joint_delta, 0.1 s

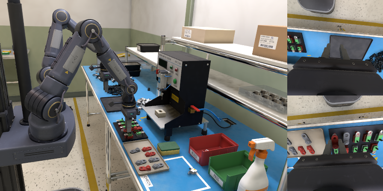R joints -42 48 -38 108 13 36 1, 433 -111 64, 0 0 -100, -2 100 0, 21. L joints 15 16 12 115 -30 52 16, 389 271 153, 0 0 -100, -2 100 0, 30. Torso joints 499. Base. Camera 139 -1120 622, 32 88 -34, 94 -33 5

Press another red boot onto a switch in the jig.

R512511508500504486495479 B500500500
